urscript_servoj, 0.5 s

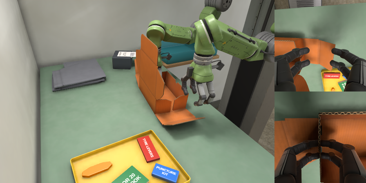R joints -15 -8 29 84 132 131 58, 453 -100 36, 4 0 -100, 1 100 0, 0, tips 19 -9 130, 18 6 130, -18 7 130, -18 -8 130. L joints 2 -30 62 82 118 150 25, 411 211 117, 0 0 -100, 1 100 0, 54, tips 18 35 135, 18 -35 135, -18 -35 135, -18 35 135. Torso joints 763. Base. Camera 806 719 540, -26 -80 -54, -95 32 0
servoj([-0.2625, -0.1371, 0.5125, 1.4716, 2.3051, 2.2793, 1.0159]) # right
rq_move(255) # right
set_thumb([0.019, -0.009, 0.130]) # right
set_index([0.018, 0.006, 0.130]) # right
set_middle([-0.018, 0.007, 0.130]) # right
set_ring([-0.018, -0.008, 0.130]) # right
servoj([0.0408, -0.5214, 1.0767, 1.4310, 2.0608, 2.6241, 0.4329]) # left
rq_move(146) # left
set_thumb([0.018, 0.035, 0.135]) # left
set_index([0.018, -0.035, 0.135]) # left
set_middle([-0.018, -0.035, 0.135]) # left
set_ring([-0.018, 0.035, 0.135]) # left
set_torso([0.763])
set_base([0.000, 0.000, 0.0000])

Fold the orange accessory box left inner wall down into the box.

servoj([-0.2632, -0.1368, 0.5091, 1.4715, 2.3083, 2.2731, 1.0185]) # right
set_thumb([0.019, -0.002, 0.126]) # right
set_index([0.018, -0.005, 0.124]) # right
set_middle([-0.018, -0.004, 0.123]) # right
set_ring([-0.018, 0.003, 0.123]) # right
servoj([0.2524, -0.3819, 1.0584, 1.2801, 2.1268, 2.5856, 0.2573]) # left
rq_move(145) # left
set_base([0.000, 0.000, -0.0001])
